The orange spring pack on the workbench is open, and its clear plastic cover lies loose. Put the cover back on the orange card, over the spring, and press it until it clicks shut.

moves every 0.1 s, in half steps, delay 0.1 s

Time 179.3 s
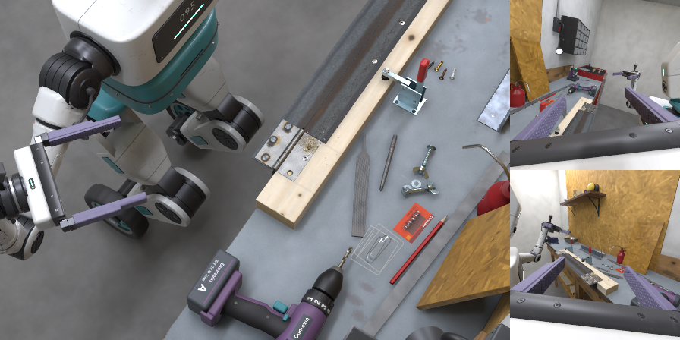C565 R443802396593507535534513407128e377871389 L544793499460507409414464535128e542856578

hold
R500496500 L500498500
R500488500e500488500 L500488500e500488500
R500478500e501478502 L500476500e500476500
R500468500e501468502 L500466500e498466501
R500458500e499458498 L500460500e500460500
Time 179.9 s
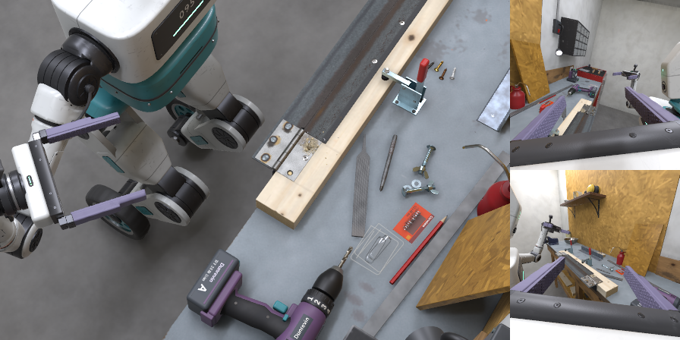C565 R443798396593507535534513407128e377868389 L544789499460507409414464535128e542853578

R500448500e496450495 L500450500e503452497
R500450500e497450497 L500450500e503452497
R500454500e499456498 L500454500e500454500
R500460500e501462502 L500462500e498460501
R500458500e500460500 L500458500e500458500
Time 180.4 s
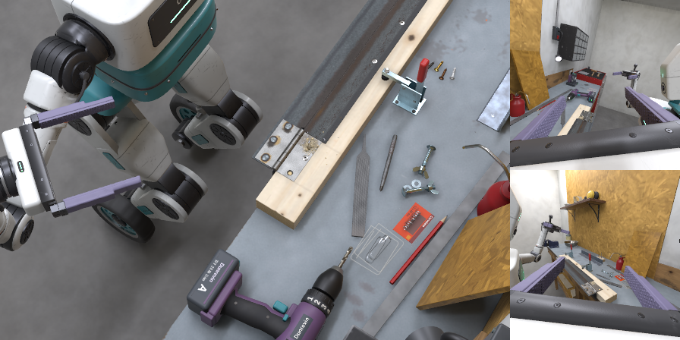C565 R443785396593507535534513407128e376855389 L544777499460507409414463535128e543840578

R500460500e500462500 L500460500e500460500
R500464500e501464502 L500462500e498464501
R500462500e501462502 L500462500e498462501
R500460500e500460500 L500460500e500460500
R500460500e500460500 L500460500e500460500
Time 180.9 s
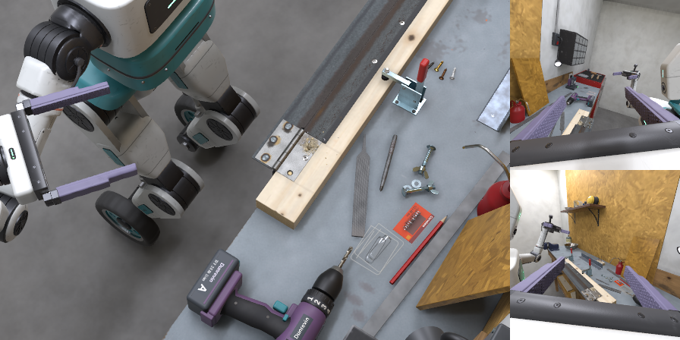C565 R443774396593507535534513407128e377844389 L544765499460507409414464535128e543829578

R500460500e500460500 L500460500e500460500
R500462500e501462502 L500462500e500462500
R500458500e500460500 L500458500e500460500
R500460500e500460500 L500460500e500460500
R500460500e500460500 L500460500e500460500
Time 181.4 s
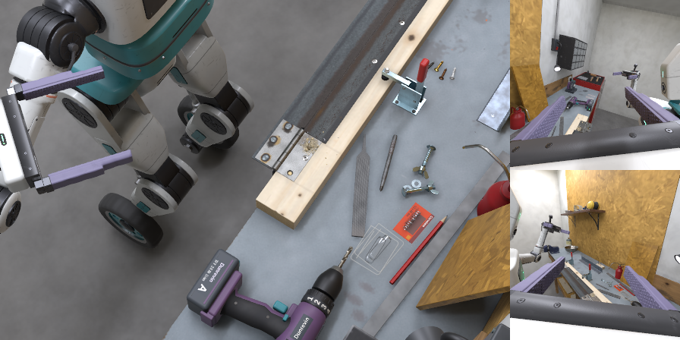C565 R443763396593507535534513407128e377833389 L544754499460507409414464535128e543818578

R500462500e501462502 L500462500e498462501
R500468500e504468505 L500468500e497466503
R500480500e504478505 L500480500e497476503
R500490500 L500490500
hold
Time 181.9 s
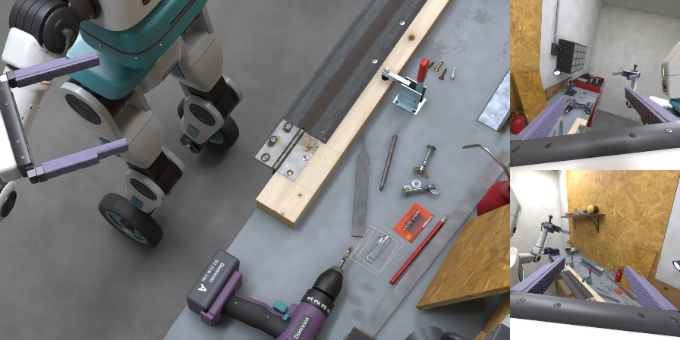C565 R443755396593507535534513407128e377823389 L544746499460507409414464535128e542809578

hold
hold
hold
R514516501501502502500
R531534500503504503493
R553554498505508506500
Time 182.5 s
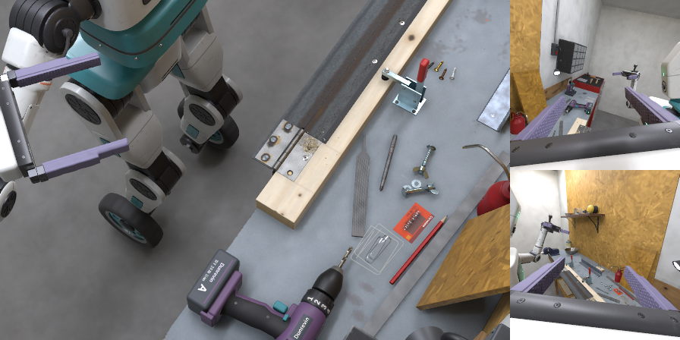C565 R445756396594507535534513407128e377824390 L544746499460507409414464535128e542808578

R567568500505510509489
R571572499506512513500
R574572496507516515495
R576572495505518516500
R575572493504516517496
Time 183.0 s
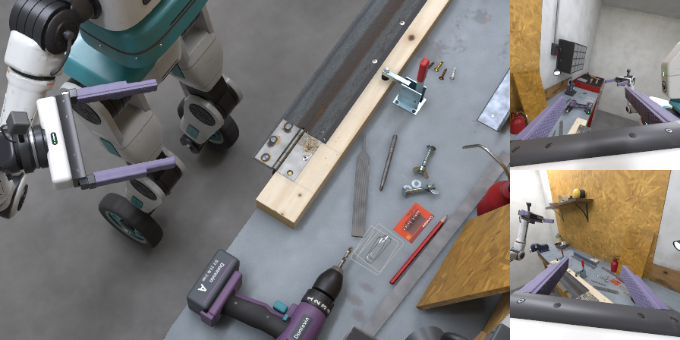C565 R462774396596515525522521405112e379834397 L544746499460507409414464535128e542808578

R576570492505518519500
R578568491504518520495
R579568489503518523500
R580566487503520523495
R577564486501520523500e504436455
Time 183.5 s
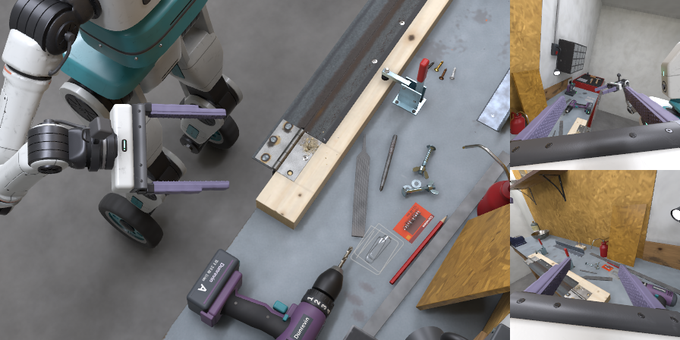C565 R484793394594532511502527404103e376831396 L544746499460507409414464535128e542808578

R575562485501520523496e533444452
R576560482502522524500e575476456
R576558482500522526496e603498465
R577558481499520527500e617504476
R577560481497522528500
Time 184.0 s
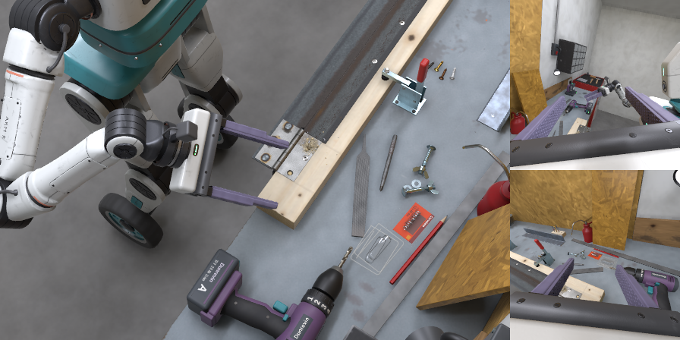C565 R505810390585553495478526406090e390822384 L544746499460507409414464535128e542808578

R577562481497524528500
R577560481496524529500
R576562482496524529500
R573564482496524529500
R564562484494524528500
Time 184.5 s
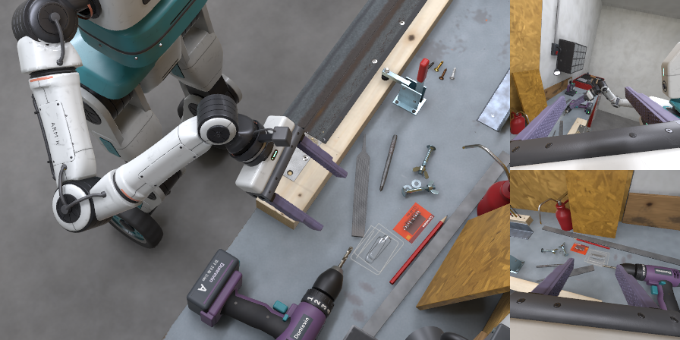C565 R527828386565573477454514412090e423821385 L544746499460507409414464535128e542808578

R555558486495522525500
R544548490496514517500e555476517
R532534492495506507500e525482505
R516518492
L500500500
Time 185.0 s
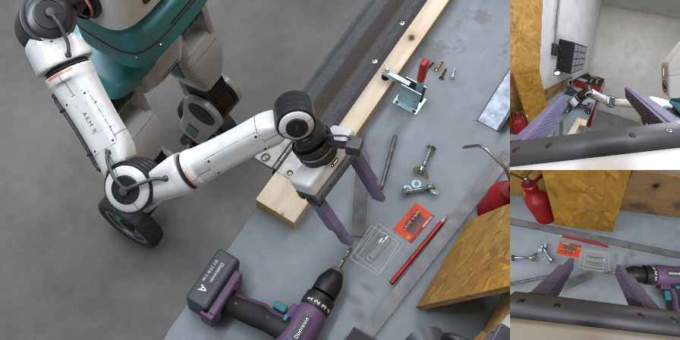C565 R541842383546582466440500420090e443817391 L544746499460507409414464535128e542808578

hold
R500500500
R500502500500500500478
R506514492
R513530481501498502500
R518542475503494500500
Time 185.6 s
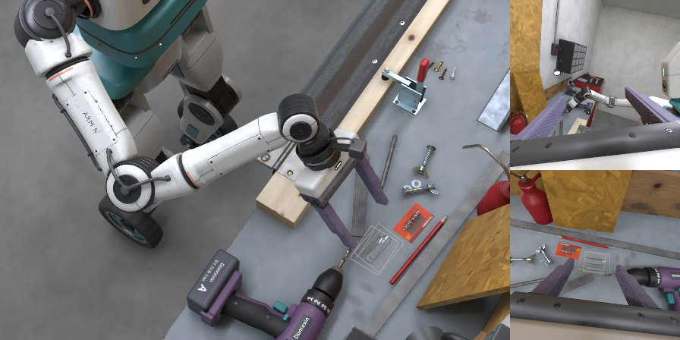C565 R542844382546582465440500420082e443817391 L544746500460507409414464535128e542808578

R520546474500494500500
R518544478499496498500
R519538485500496500500
R512530490500498500500
R509520492
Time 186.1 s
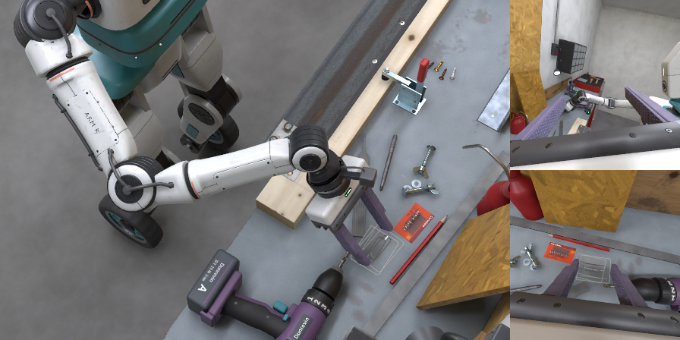C565 R547856376547582468444500417068e443820392 L544746499460507409414464535128e542808578

R505512496
hold
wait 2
R500498500500500500497
hold
hold
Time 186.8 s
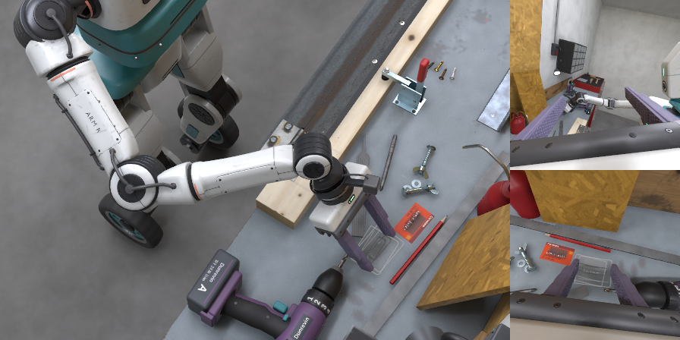C565 R548858375547582468444500417068e443820393 L545746499460507409414464535128e542808578

R500500500
R500500500500500500496
R500500500500500500497
hold
R500500500500500500497
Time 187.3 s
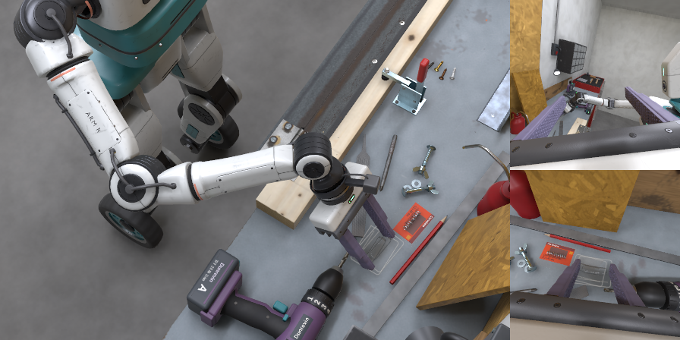C565 R548858375547582468444500417062e443820393 L544746499460507409414464535128e542808578

hold
R500500500500500500497
hold
R500500500500500500497
hold
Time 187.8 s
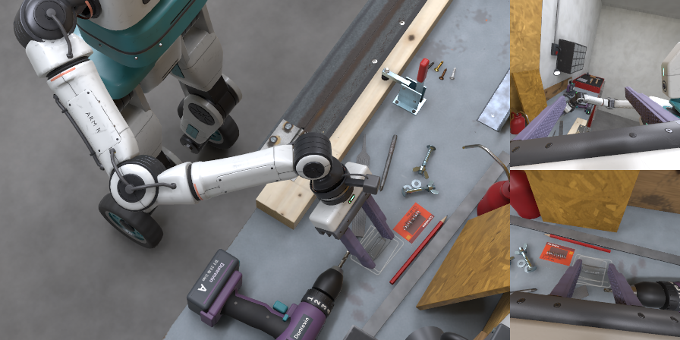C565 R548858375547582468444500417055e443820393 L544746499460507409414464535128e542808578

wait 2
R501492502
R504482502500502500500
R513474513500506500500
R520474525500508500500
R529480536500508500500
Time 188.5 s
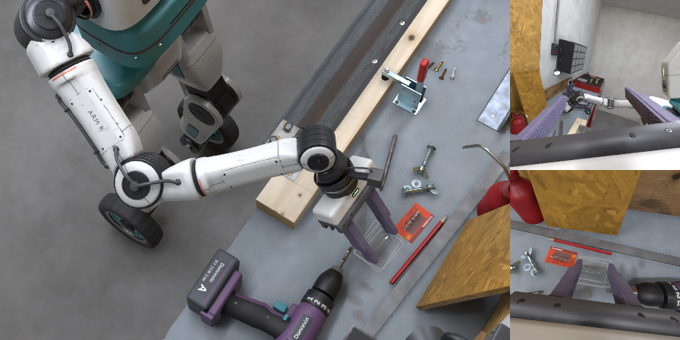C565 R550854377546582467442500419055e446819394 L544746499460507409414464535128e542808578

R535488546500508500500e543478521
R540496555500510500500e545466520
R539504554500510500500e547468526
R534508545500506500500
R524508532500504500500e526488523
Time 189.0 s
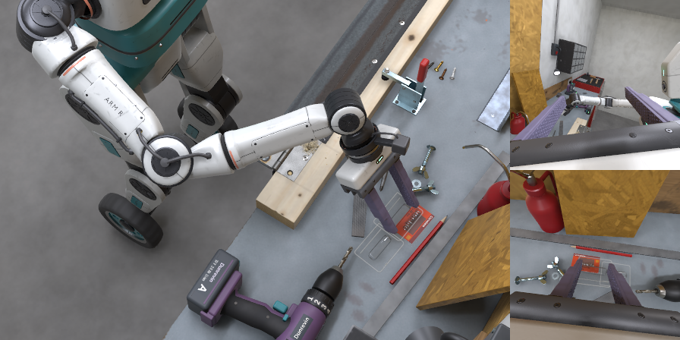C565 R560853390543582463435500424055e457812400 L545746499460507409414464535128e542808578

R512506518e513490510
R505502506
hold
hold
R509504492
R517512483
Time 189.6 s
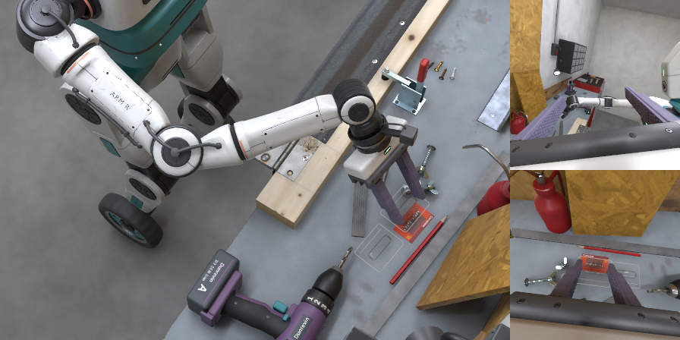C565 R563854393543582462434500425055e461810403 L544746499460507409414464535128e542808578

R517516483
R512518490
R506516495
R503514497
R502512499
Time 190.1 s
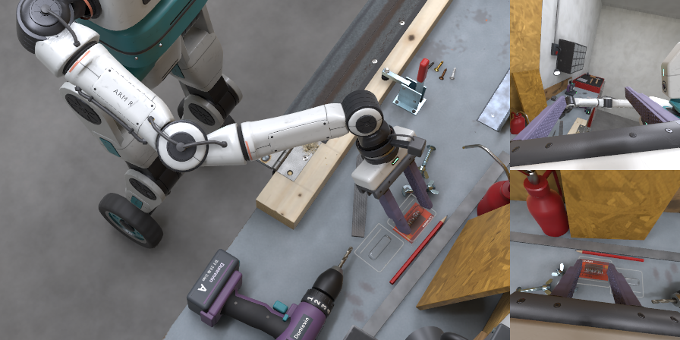C565 R566858390543582462434500425055e463810406 L544746499460507409414464535128e542808578

R501510502e495498497
R500508503e495494494
R500506500e496494495
Re499498498
hold
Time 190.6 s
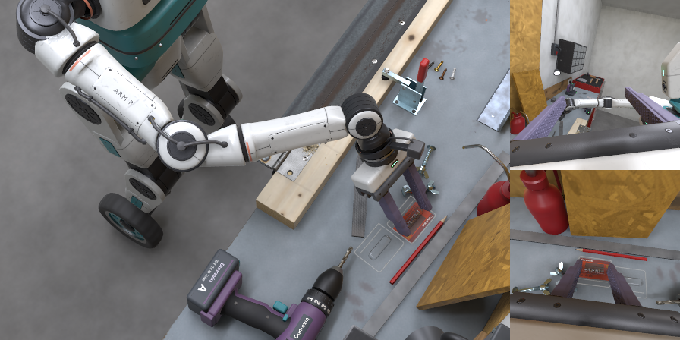C565 R566860390543582462434500425055e463810405 L544746499460507409414464535128e542808578

hold
hold
R500500500500500500505
hold
hold
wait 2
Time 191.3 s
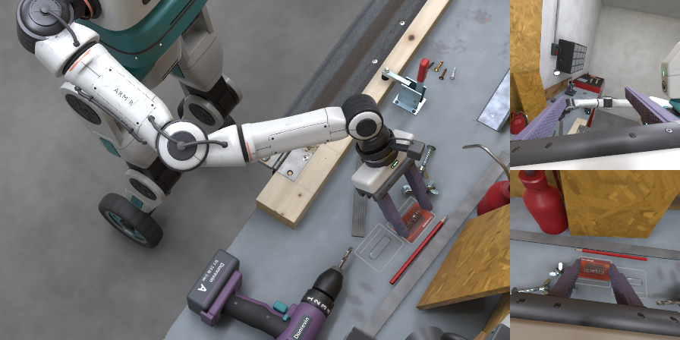C565 R567861390543582462434500425060e463809405 L544746499460507409414464535128e542808578

hold
R500502500
R500506500
R500512500
R500516500
R498524501
R498530501
